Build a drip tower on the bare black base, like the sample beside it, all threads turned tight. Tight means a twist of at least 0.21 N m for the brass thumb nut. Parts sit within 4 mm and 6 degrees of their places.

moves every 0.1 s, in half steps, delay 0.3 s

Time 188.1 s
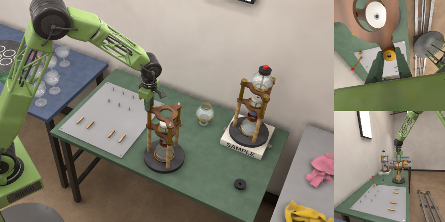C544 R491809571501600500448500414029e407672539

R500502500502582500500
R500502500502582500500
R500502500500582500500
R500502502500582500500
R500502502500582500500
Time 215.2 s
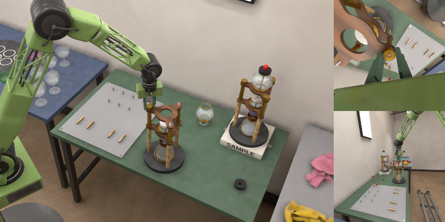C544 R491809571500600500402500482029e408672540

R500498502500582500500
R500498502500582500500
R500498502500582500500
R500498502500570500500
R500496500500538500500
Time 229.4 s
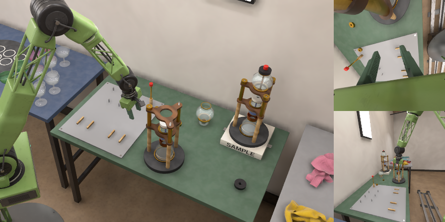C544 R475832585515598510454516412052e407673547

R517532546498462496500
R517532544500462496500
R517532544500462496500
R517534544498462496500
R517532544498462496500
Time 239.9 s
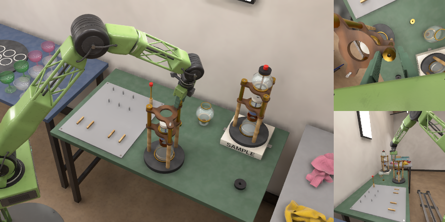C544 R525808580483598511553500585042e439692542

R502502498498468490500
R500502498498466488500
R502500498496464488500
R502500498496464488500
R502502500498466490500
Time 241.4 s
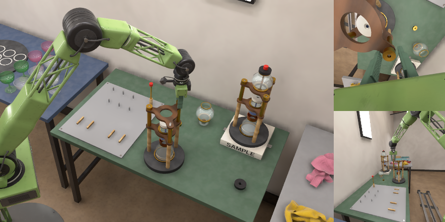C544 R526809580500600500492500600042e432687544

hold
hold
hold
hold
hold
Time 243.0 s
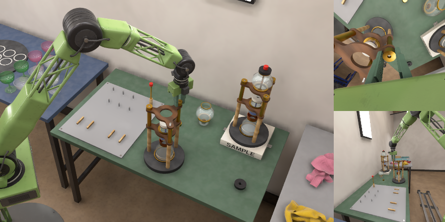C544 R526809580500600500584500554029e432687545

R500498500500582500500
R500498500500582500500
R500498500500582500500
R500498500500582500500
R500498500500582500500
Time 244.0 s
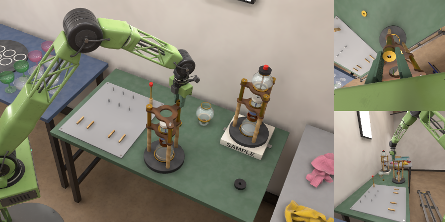C544 R525809580500600500557500418029e432687545

R502498500500580500500
R502498500500582500500
R500498500500582500500
R500498500500582500500
R500498500500582500500
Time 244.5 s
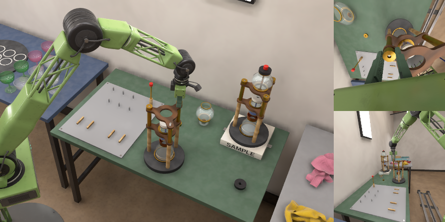C544 R525809580499600500477500403029e432688544

R502498500500582500500
R502498500500582500500
R502498500500582500500
R500498500500582500500
R500498500500582500500
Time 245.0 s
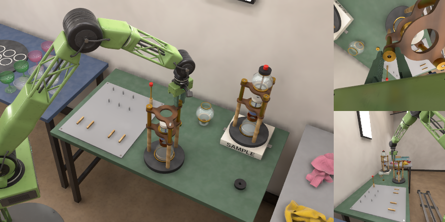C544 R525809580500600500420500440029e432687544

R500498500500582500500
R500498500500582500500
R500496500500582500500
R500496500500582500500
R500496500500582500500
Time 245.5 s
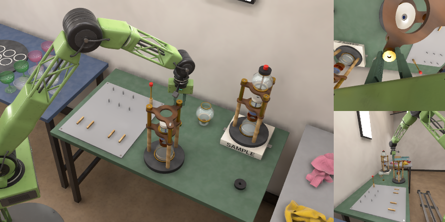C544 R525809580500600500401500512029e432687544

R500496500500582500500
R500496500500572500500
R500496500500540500500
R500496500500512500500
hold
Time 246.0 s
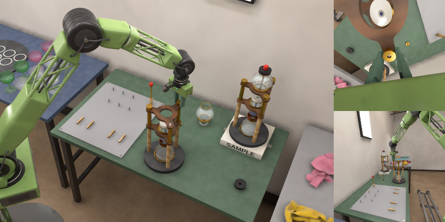C544 R526809580500600500437500577029e432687544

hold
hold
hold
R500494500
R500492500
hold
hold
R500492500500500500510
R500492500500500500509
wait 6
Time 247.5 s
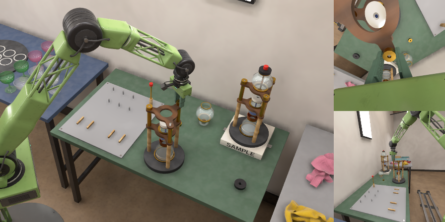C544 R526809580500600500446500584031e432687544

R500500500500490500500
R500500500500460500500
R500500500500432500500
R500502500500420500500
R500500500500418500500
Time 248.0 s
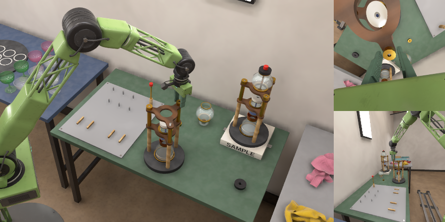C544 R526808580501600500440500580038e432687544

R500500500500418500500
R500500500500418500500
R500500500500418500500
R500500500500418500500
R500500500500418500500
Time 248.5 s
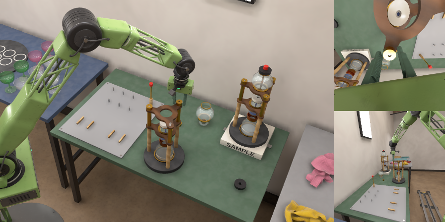C544 R526808580500600501402500518038e432687544

R500500500500418500500
R500500500500418500500
R500500500500418500500
R500500500500418500500
R500500500500418500500
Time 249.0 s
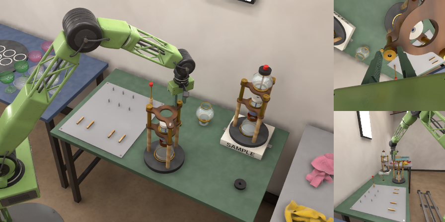C544 R526808580500600501417500445038e432687544

R500500500500418500500
R500500500500418500500
R500500500500418500500
R500500500500418500500
R500500500500418500500
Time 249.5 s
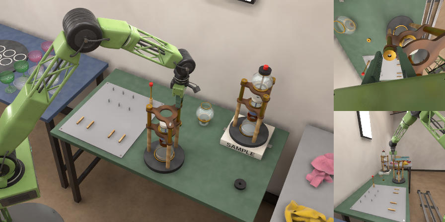C544 R526808580500600500479500402038e432687544

R500500500500418500500
R500498500500418500500
R500500500500418500500
R500500500500418500500
R500500500500418500500
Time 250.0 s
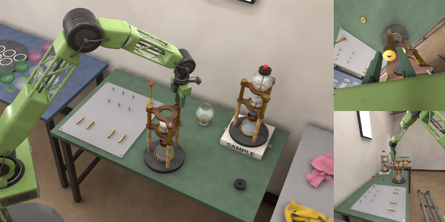C544 R526808580499600500553500415038e432687544

R500500500500418500500
R500500500500418500500
R500500500500418500500
R500500500500418500500
R500500500500418500500
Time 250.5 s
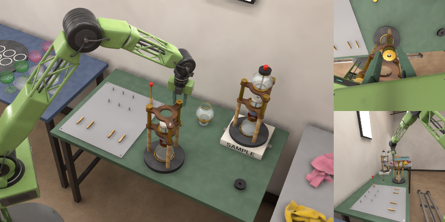C544 R526808580500600500599500483038e432687545

R500500500500418500500
R500500500500418500500
R500500500500418500500
R500500500500418500500
R500500500500418500500
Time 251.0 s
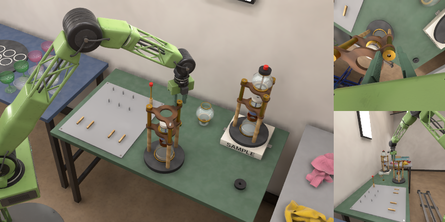C544 R526808580500600499582501557038e432687545

R500500500500418500500
R500500500500436500500
R500500500500468500500
hold
hold
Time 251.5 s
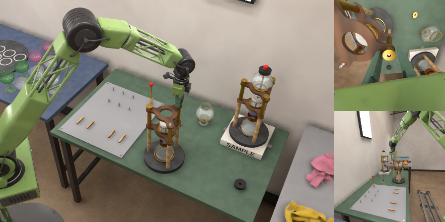C544 R526808580500600499528501596038e432687545

R500500500500502500482
hold
hold
R500500500
R500500500502506500500
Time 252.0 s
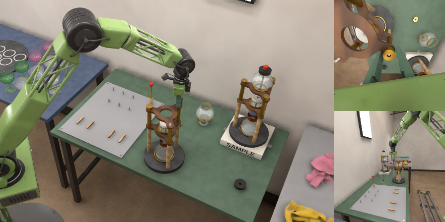C544 R526808580500600499521501598030e432687545

R500500500500534500500
R500500500500564500500
R500500500500580500500
R500500500500582500500
R500500500500582500500
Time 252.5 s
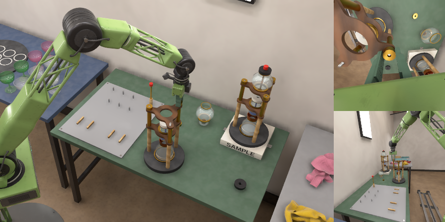C544 R526808580500600500537500593029e432687545

R500500500500582500500
R500500502500582500500
R500500502500582500500
R500500500500582500500
R500500500500584500500
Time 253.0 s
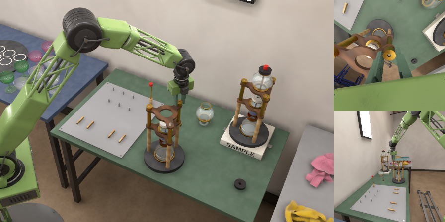C544 R526808580500600500594500534029e432687544

R500500500500584500500
R500500502500582500500
R500500502500582500500
R502500502500582500500
R502500500500582500500
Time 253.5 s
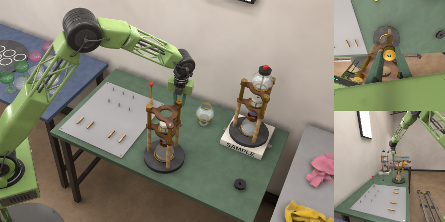C544 R525808580500600500594500465029e432687544

R502500500500582500500
R502500502500582500500
R502500502500582500500
R502500502500582500500
R502500500500582500500
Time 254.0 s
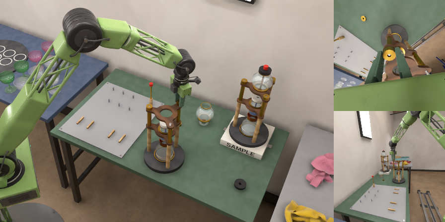C544 R525808580500600500536500407029e432687544

R502500500500582500500
R502500500500582500500
R502500500500582500500
R502500500500584500500
R502498500500584500500
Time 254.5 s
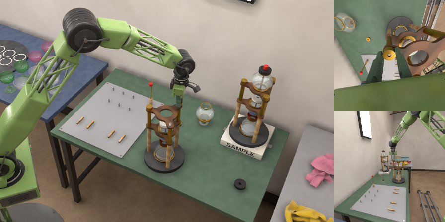C544 R525808580500600500461500408029e432687544

R502498500500582500500
R502498500500582500500
R502498500500582500500
R500498500500582500500
R500498500500582500500
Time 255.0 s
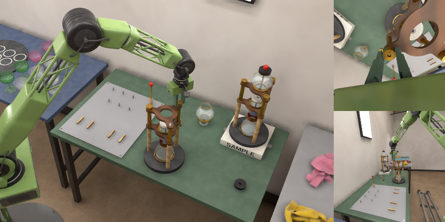C544 R525808580500600501411500454029e432687544

R500498500500582500500
R500498500500582500500
R500498500500582500500
R500498500500582500500
R500498500500582500500
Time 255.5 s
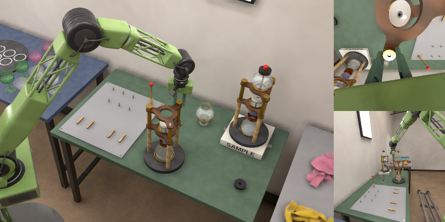C544 R526808580500600500404500529029e432687544

R500498500500570500500
R500498500500538500500
R500498500500512500500
hold
hold
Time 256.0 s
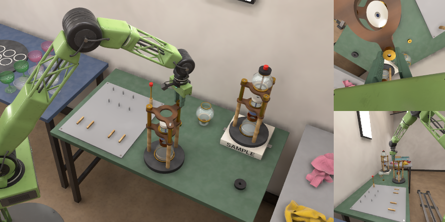C544 R526808580501600500445500583029e432687544

hold
hold
R500500500
hold
hold
R500500500500500500510
R500500500500500500509
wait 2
R500500500500486500500
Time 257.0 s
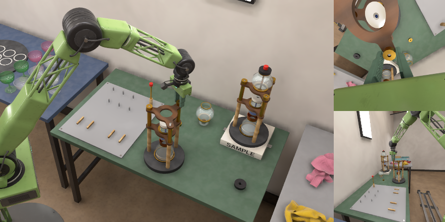C544 R526808580501600500446500584036e432687544

R500500500500456500500
R500500500500430500500
R500500500500420500500
R500500500500418500500
R500500500500418500500
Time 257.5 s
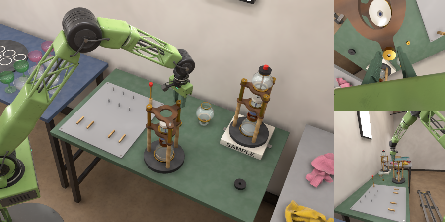C544 R526808580501600500429500571038e432687544

R500500500500418500500
R500500500500418500500
R500500500500418500500
R500500500500418500500
R500500500500418500500
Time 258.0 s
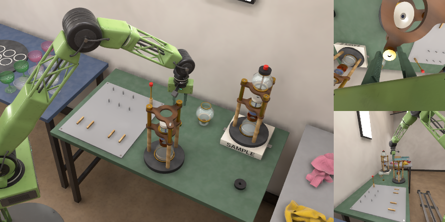C544 R526808580500600500400500502038e432687544

R500500500500418500500
R500500500500418500500
R500500500500418500500
R500500500500418500500
R500500500498418500500
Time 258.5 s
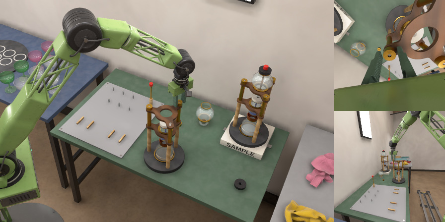C544 R526808580500600501432501426038e432687544

R500500500498418500500
R500500500500418500500
R500500500500418500500
R500500500500418500500
R500500500500418500500
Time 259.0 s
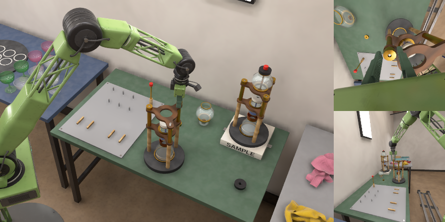C544 R526808580500600500495500400038e432687545

R500498498500418500500
R500500500500418500500
R500500502500418500500
R500500500500418500500
R500500500500418500500
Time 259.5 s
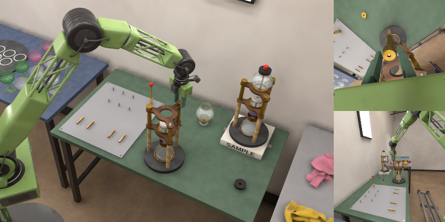C544 R526808580500600500566500425038e432687544

R500500500500418500500
R500500500500418500500
R500500500500418500500
R500500500500418500500
R500500500500418500500
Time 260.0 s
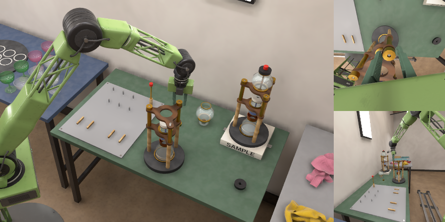C544 R526808580500600500600500492038e432687544

R500500500500418500500
R500500500500418500500
R500500500500418500500
R500500500500418500500
R500500500500418500500
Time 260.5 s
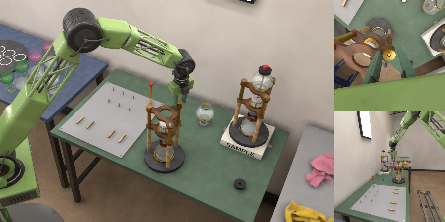C544 R526808580500600500577500564038e432687544

R500500500500438500500
R500500500500472500500
hold
hold
R500498500500500498482
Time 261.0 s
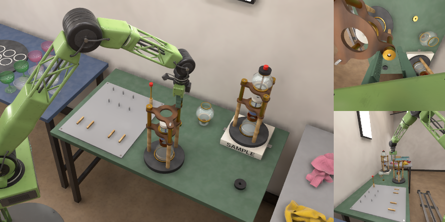C544 R526808580500600500521500598038e432687545

R500500500
hold
hold
hold
hold
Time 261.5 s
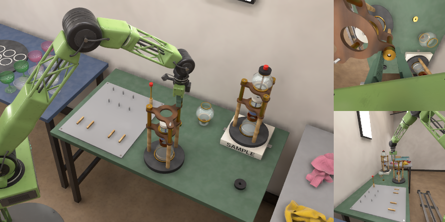C544 R526808580501600500521500598030e432687545

R500500500500508500500
R500500500500538500500
R500500500500568502500
R500500500500580502500
R500500500500582500500
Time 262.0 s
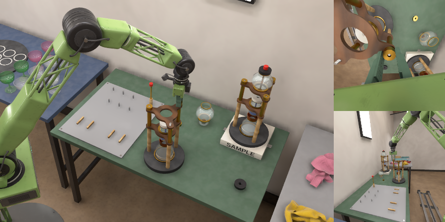C544 R526808580501600500527500596029e432687544

R500500500500582500500
R500500500500582500500
R500500500500582500500
R500500502500582500500
R500500502500582500500
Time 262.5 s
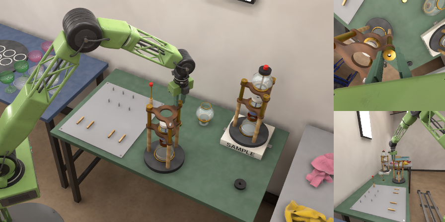C544 R526808580500600500585500553029e432687544

R500500500500582500500
R500500500500582500500
R500500500500582500500
R500500502500582500500
R500500502500582500500
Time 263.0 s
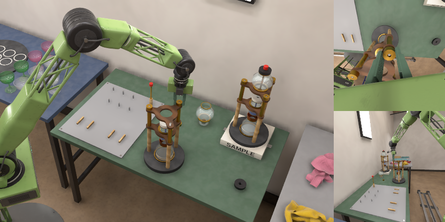C544 R525808580500600500598500479029e432687544

R502500500500582500500
R502500500500582500500
R502500500500582500500
R502500502500582500500
R502500502500582500500
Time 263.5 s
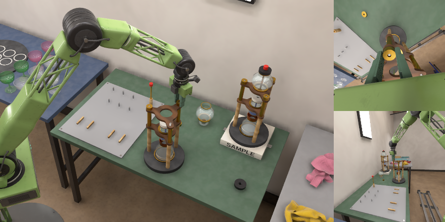C544 R525809580500600500549500413029e432687544

R502500500500582500500
R502500500500582500500
R502500500500582500500
R502500500500584500500
R502500500500584500500
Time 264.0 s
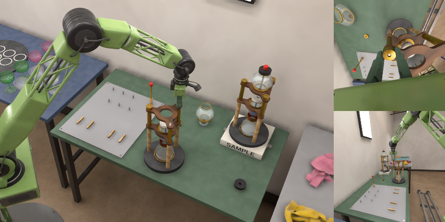C544 R525809580500600500482500402029e432687544

R502500500500582500500
R502500500500582500500
R502500500500582500500
R502498500500582500500
R502498500500582500500
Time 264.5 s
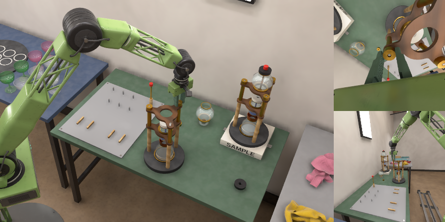C544 R525809580500600500418500442029e432687544

R500498500500582500500
R500498500500582500500
R500498500500582500500
R500498500500582500500
R500498500500582500500
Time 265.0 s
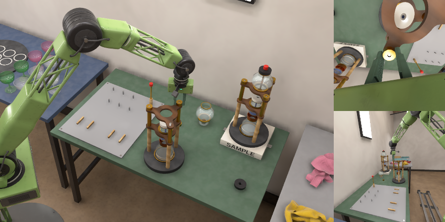C544 R526809580500600500401500515029e432687544

R500498500500582500500
R500498500500566500500
R500498500500534500500
R500498500500510500500
hold
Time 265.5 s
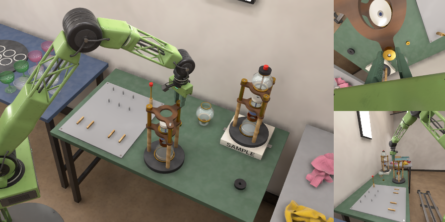C544 R526809580500600500438500579029e432687544

hold
R500498500500500500510
R500498500500500500509
hold
hold
R500500500500484500500
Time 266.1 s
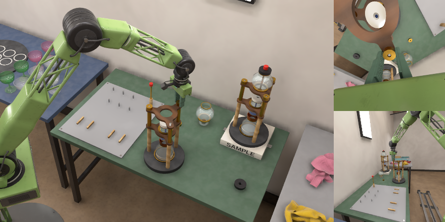C544 R526809580500600500446500584029e432687544

R500500500500452500500
R500500500500428500500
R500500500500418500500
R500500500500418500500
R500500500500418500500
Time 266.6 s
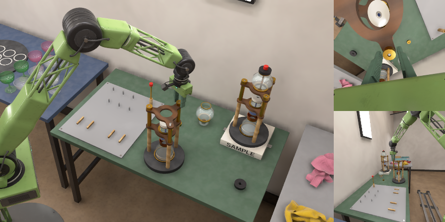C544 R526808580500600500428500569038e432687544

R500500500500418500500
R500500500500418500500
R500500500500418500500
R500500500500418500500
R500500500500418500500
